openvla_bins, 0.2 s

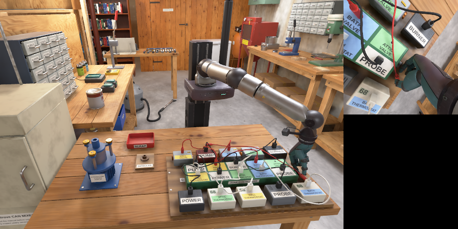R 557 247 879, 9 98 -20, -5 20 98, 12, tips 15 27 124, 15 66 125, 6 44 75, -10 40 66, -22 39 60. Base. Camera 670, -1 -89 -45

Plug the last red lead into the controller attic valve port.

128 132 127 128 128 128 33 128 128 128 128 128 128 128 128 128 128 128 128 128 128 128 128 128 128
